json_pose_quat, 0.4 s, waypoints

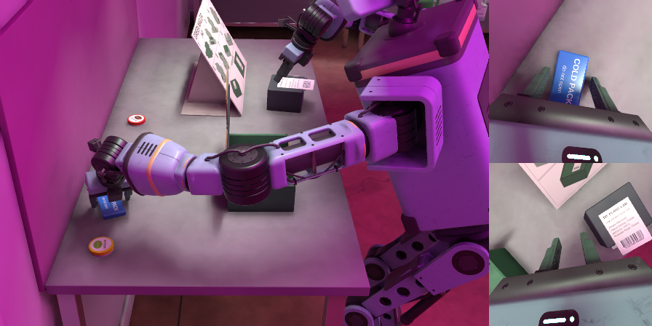R 469 -149 154, 46 -4 -89, -9 -100 0, 36. L 674 444 22, 37 -33 -87, -67 -74 0, 72. Base. Camera -110 1382 888, 35 -77 -54, -91 -42 2
{"right": {"position": [0.469, -0.149, 0.154], "rotation": [0.010, 0.971, -0.043, 0.236], "gripper": 0.036}, "left": {"position": [0.674, 0.444, 0.022], "rotation": [0.091, 0.901, -0.348, 0.242], "gripper": 0.072}, "base": [0.000, 0.000, 0.000]}

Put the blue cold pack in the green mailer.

{"left": {"position": [0.674, 0.444, 0.017], "rotation": [0.090, 0.901, -0.348, 0.243]}}
